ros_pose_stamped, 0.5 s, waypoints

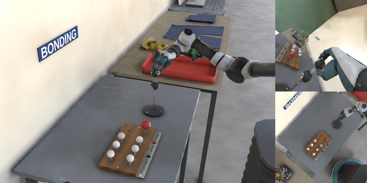R 582 -387 220, 46 52 -72, 21 72 66, 33, tips 14 26 123, 24 73 126, 5 75 125, -10 43 56, -22 41 51. Base. Camera 431 910 823, 16 -86 -48, -98 -19 2
pose: {position: {x: 0.5815, y: -0.3868, z: 0.2202}, orientation: {x: 0.182, y: 0.908, z: 0.325, w: 0.190}}
gripper: {position: 0.0333}
thumb: {thumb_x: 0.0138, thumb_y: 0.0259, thumb_z: 0.1226}
index: {index_x: 0.0242, index_y: 0.0734, index_z: 0.1256}
middle: {middle_x: 0.0053, middle_y: 0.0751, middle_z: 0.1253}
ring: {ring_x: -0.0099, ring_y: 0.0426, ring_z: 0.0563}
little: {little_x: -0.0218, little_y: 0.0412, little_z: 0.0511}
base: {forward: 0.0000, left: 0.0000, turn_left: 0.000}

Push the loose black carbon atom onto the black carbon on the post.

pose: {position: {x: 0.5800, y: -0.3894, z: 0.1993}, orientation: {x: 0.184, y: 0.912, z: 0.319, w: 0.182}}
gripper: {position: 0.0186}
thumb: {thumb_x: 0.0178, thumb_y: 0.0539, thumb_z: 0.1126}
index: {index_x: 0.0220, index_y: 0.0508, index_z: 0.1193}
middle: {middle_x: 0.0053, middle_y: 0.0541, middle_z: 0.1183}
ring: {ring_x: -0.0103, ring_y: 0.0428, ring_z: 0.0558}
little: {little_x: -0.0218, little_y: 0.0422, little_z: 0.0511}
base: {forward: 0.0000, left: 0.0001, turn_left: 0.000}
